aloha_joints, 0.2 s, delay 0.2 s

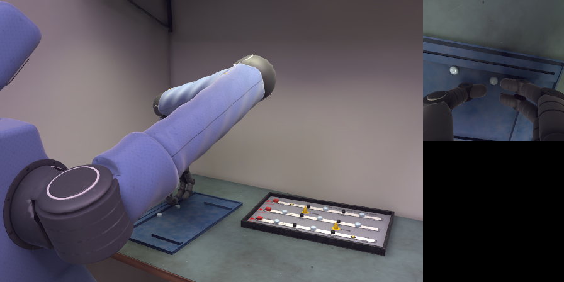R joints 109 13 -113 90 -72 18 168, 803 37 34, 0 -1 -100, 100 -2 0, 23, tips 0 -24 159, 15 22 160, -15 22 160. Torso joints 540. Base. Camera -410 -719 635, 86 44 -26, 44 -90 -3
[1.896, 0.226, -1.969, 1.576, -1.254, 0.306, 2.931, 0.15, 0.000, -0.024, 0.159, 0.015, 0.022, 0.160, -0.015, 0.022, 0.160, 0.540, 0.000, 0.000, 0.000]

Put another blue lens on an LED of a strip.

[1.887, 0.226, -1.970, 1.577, -1.250, 0.297, 2.933, 0.15, 0.000, -0.023, 0.159, 0.015, 0.022, 0.160, -0.015, 0.022, 0.160, 0.540, 0.000, 0.000, 0.001]
